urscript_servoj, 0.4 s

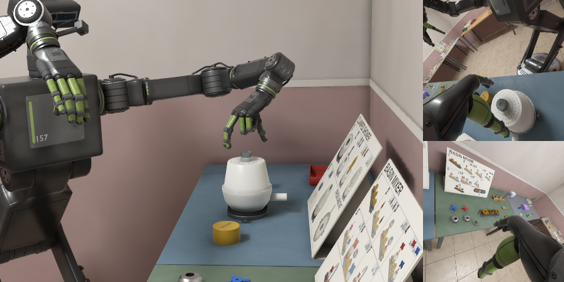R joints 112 37 -74 93 -101 97 -127, 520 -158 374, 0 0 -100, 100 0 0, 96, tips 15 -12 123, 21 106 124, 4 106 125, -13 107 122, -28 104 102. L joints 98 67 -85 72 127 -103 -87, 435 399 212, 0 -1 -100, 19 98 -1, 96, tips 15 12 123, 23 -106 124, 6 -106 125, -10 -40 66, -21 -39 60. Torso joints 366. Base. Camera 1690 -722 586, -76 61 -22, 63 78 -4
servoj([1.9600, 0.6497, -1.2910, 1.6197, -1.7690, 1.7015, -2.2130]) # right
rq_move(0) # right
set_thumb([0.015, -0.012, 0.123]) # right
set_index([0.021, 0.106, 0.124]) # right
set_middle([0.004, 0.106, 0.125]) # right
set_ring([-0.013, 0.107, 0.122]) # right
set_little([-0.028, 0.104, 0.102]) # right
servoj([1.7106, 1.1730, -1.4887, 1.2617, 2.2246, -1.7995, -1.5167]) # left
rq_move(0) # left
set_thumb([0.015, 0.012, 0.123]) # left
set_index([0.023, -0.106, 0.124]) # left
set_middle([0.006, -0.106, 0.125]) # left
set_ring([-0.010, -0.040, 0.066]) # left
set_little([-0.021, -0.039, 0.060]) # left
set_torso([0.366])
set_base([0.000, 0.000, 0.0000])

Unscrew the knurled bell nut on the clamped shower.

servoj([1.9605, 0.6502, -1.2902, 1.6233, -1.7686, 1.7024, -2.2104]) # right
servoj([1.8647, 0.9967, -1.8031, 1.1189, 2.2643, -2.0118, -2.0594]) # left
set_ring([-0.010, -0.040, 0.067]) # left
set_little([-0.022, -0.039, 0.060]) # left
set_base([0.000, 0.000, -0.0002])
